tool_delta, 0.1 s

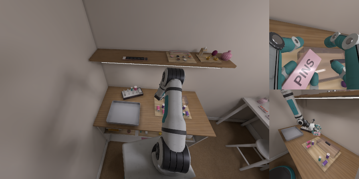R 353 827 728, 49 54 68, 67 26 -69, 69, tips 0 -43 146, 40 -13 147, 25 34 147, -25 34 147, -41 -14 146. Base. Camera 1822, 0 73 68, 100 0 0

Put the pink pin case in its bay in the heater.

R486455498515495490497t500500500i500500500m500500500r499493498l504507498
